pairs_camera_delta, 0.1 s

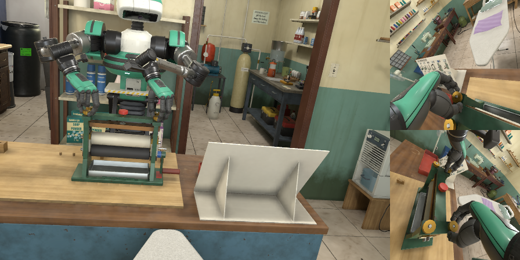R -386 -68 1187, -14 94 30, 92 23 -31, 25, tips 15 27 125, 23 67 126, 6 67 125, -10 40 66, -22 39 60. L -139 -50 1224, -13 95 29, -75 -29 60, 26, tips 14 -25 124, 23 -66 125, 6 -66 125, -9 -40 66, -21 -39 59. Base. Camera 630, 12 -94 -31

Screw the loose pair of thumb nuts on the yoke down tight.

R: position x=+0 y=+1 z=-1 rotation rx=+1.7 ry=-11.8 rz=-4.0 grip=-19 thumb thumb_x=+1 thumb_y=+17 thumb_z=-6 index index_x=-1 index_y=-8 index_z=-3 middle middle_x=+0 middle_y=-8 middle_z=-4 ring ring_x=+0 ring_y=+0 ring_z=-3 little little_x=+1 little_y=+0 little_z=-3 | L: position x=+0 y=+1 z=+1 rotation rx=+2.6 ry=-11.8 rz=-4.2 grip=-16 thumb thumb_x=+2 thumb_y=-14 thumb_z=-3 index index_x=-1 index_y=+5 index_z=-2 middle middle_x=+0 middle_y=+5 middle_z=-1 ring ring_x=+0 ring_y=+0 ring_z=-2 little little_x=+1 little_y=+0 little_z=-2 | base forward=+0 left=+0 turn_left=+0.0
